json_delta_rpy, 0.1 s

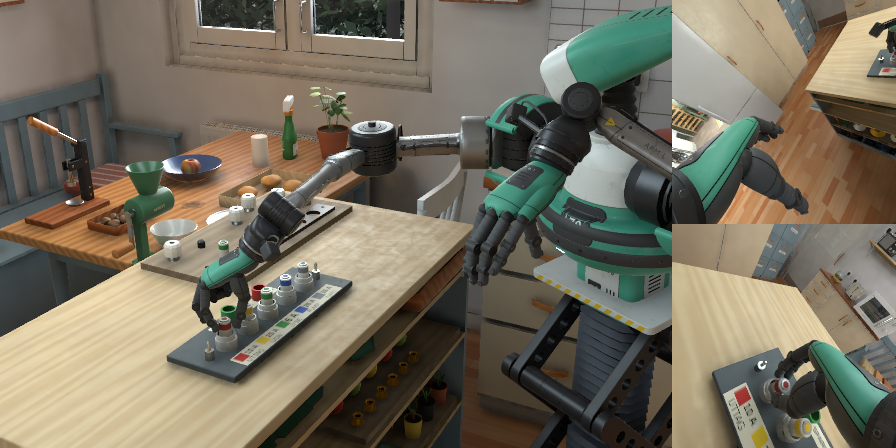R 673 -271 68, 3 -1 -100, 89 -45 3, 23, tips 14 26 125, 24 61 126, 6 68 125, -10 42 56, -22 41 51. L 443 171 298, 0 0 -100, -100 0 0, 96, tips 15 12 123, 21 -106 124, 4 -106 125, -13 -107 122, -28 -104 102. Base. Camera 1123 884 747, -47 -80 -38, -86 52 -2

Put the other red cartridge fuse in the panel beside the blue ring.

{"right": {"position": {"x": -1.1, "y": -1.3, "z": 8.0}, "grip": 0.43, "ring": {"ring_x": 0.1, "ring_y": -0.5, "ring_z": 1.5}, "little": {"little_x": 0.0, "little_y": -0.1, "little_z": 1.6}}}
